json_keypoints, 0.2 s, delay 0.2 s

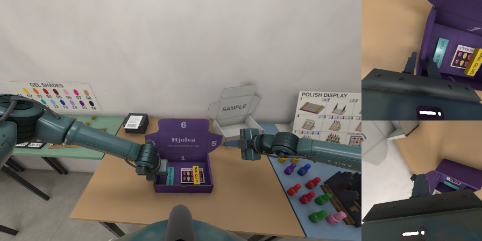R 508 -205 978, 58 50 -65, -74 -1 -67, 0. L 426 101 876, 25 -1 -97, -1 -100 1, 28. Base. Head 0 40. Camera 114 -1 1436, 77 0 -64, 0 -100 0
{"right": {"points": [438.5, -265.3, 1055.5, 515.2, -205.2, 984.8, 500.3, -205.3, 971.4]}, "left": {"points": [395.0, 102.0, 992.3, 425.3, 77.2, 876.4, 425.8, 124.9, 876.1]}, "base": [0.0, 0.0, 0.000], "head": [-0.002, 0.700]}

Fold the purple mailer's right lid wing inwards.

{"right": {"points": [462.1, -265.6, 1050.8, 540.5, -206.7, 980.9, 525.7, -206.5, 967.4]}, "left": {"points": [394.5, 102.1, 989.5, 425.8, 77.2, 873.9, 426.2, 124.9, 873.6]}, "base": [-0.1, 0.1, 0.000]}
